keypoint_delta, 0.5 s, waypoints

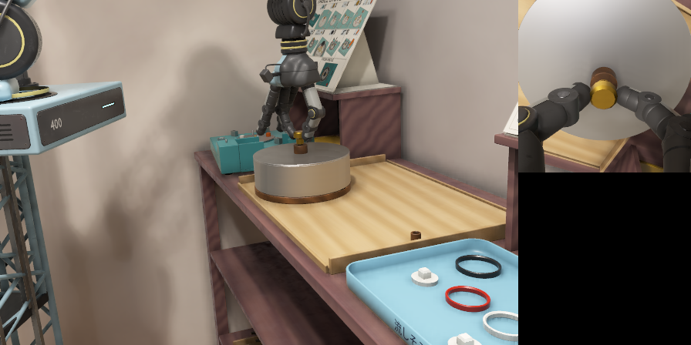R 74 252 1281, 1 100 0, -63 0 77, 23, tips 0 -25 175, 30 103 173, 0 21 177, -30 98 175. Camera 402, -2 26 97, 100 7 0

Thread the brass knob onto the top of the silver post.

R501500501462501506537500491t500513495i500505497m500481493r500501500
